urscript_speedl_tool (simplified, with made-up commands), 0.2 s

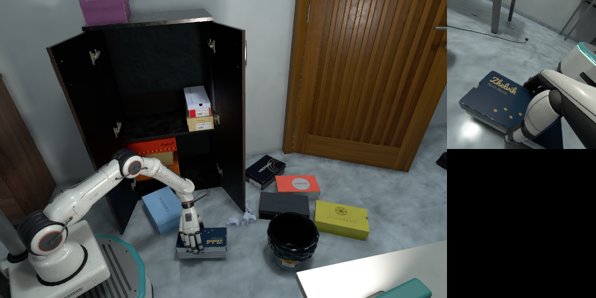R -175 1205 934, 21 98 4, -2 4 -100, 119, tips 22 -2 178, 30 138 178, 6 138 178, -17 138 173, -39 140 150. Base. Camera 1315, -3 56 83, 100 5 0

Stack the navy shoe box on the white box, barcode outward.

speedl(in_tool([0.029, -0.008, -0.132, 0.00, 0.00, 0.00]), a=5)
rq_move(60)
set_thumb([0.000, 0.000, 0.000])
set_index([0.000, 0.000, 0.000])
set_middle([0.000, 0.000, 0.000])
set_ring([0.000, 0.000, 0.000])
set_little([0.000, 0.000, 0.000])
set_base([0.000, 0.000, 0.00])
